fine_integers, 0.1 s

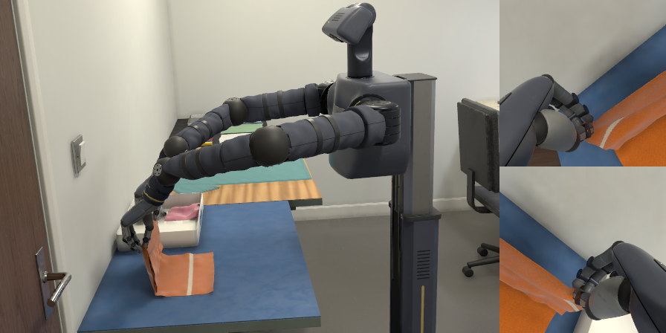R 678 -58 143, -8 0 -100, 100 -3 -8, 0, tips 15 43 122, 22 56 125, 4 55 124, -12 52 122, -28 54 109. L 696 161 144, -8 1 -100, -99 15 8, 0, tips 15 -41 124, 20 -55 126, 4 -53 125, -13 -48 121, -28 -50 109. Base. Camera 552 1682 748, -10 -96 -26, -99 12 -6
67812,-5812,14307,-22119,-21478,873,0,1512,4281,12230,2176,5598,12474,398,5522,12385,-1242,5215,12154,-2753,5415,10915,69646,16054,14379,20168,-23415,-966,0,1533,-4137,12366,2044,-5497,12610,428,-5328,12462,-1266,-4805,12122,-2752,-5001,10875,0,0,0

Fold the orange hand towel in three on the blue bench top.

64463,-5643,13810,-22502,-21935,-30,0,1661,5319,11825,2084,4823,12181,414,5394,12364,-1241,5159,12152,-2746,5447,10915,66140,16413,13804,20640,-23741,-22,0,1683,-5606,11790,1977,-4345,12181,411,-4999,12324,-1267,-4846,12123,-2742,-5045,10876,-3,0,2
